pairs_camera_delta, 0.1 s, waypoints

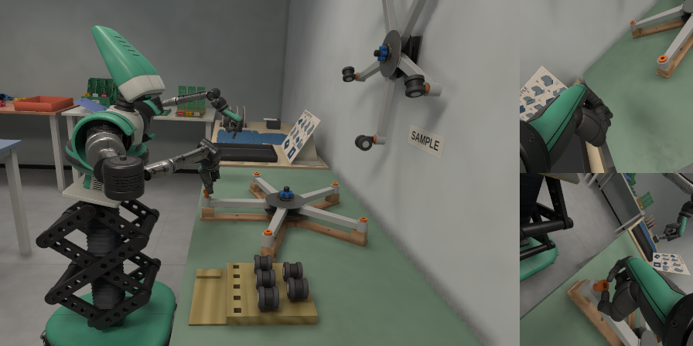R -186 69 1315, 13 90 42, -35 -35 87, 9, tips 17 31 105, 18 65 107, 6 45 63, -10 43 56, -22 42 51. L -129 -181 1766, -6 95 31, -100 -6 0, 0, tips 21 -44 80, 18 -48 125, 6 -44 74, -10 -40 66, -22 -39 60. Base. Camera 590, 6 -95 -31

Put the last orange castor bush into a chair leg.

R: position x=+0 y=+0 z=+0 rotation rx=+0.3 ry=-0.1 rz=+0.2 grip=+2 thumb thumb_x=+0 thumb_y=-2 thumb_z=+0 index index_x=+0 index_y=+1 index_z=+0 middle middle_x=+0 middle_y=-1 middle_z=+1 ring ring_x=-1 ring_y=-1 ring_z=+0 little little_x=+0 little_y=+0 little_z=+1 | L: position x=+0 y=+0 z=+0 rotation rx=+0.2 ry=+0.1 rz=-0.3 thumb thumb_x=-1 thumb_y=-1 thumb_z=+0 index index_x=+0 index_y=+0 index_z=+0 middle middle_x=+1 middle_y=+0 middle_z=+0 ring ring_x=+0 ring_y=+0 ring_z=+0 little little_x=+0 little_y=+0 little_z=+1 | base forward=+1 left=+0 turn_left=+0.0
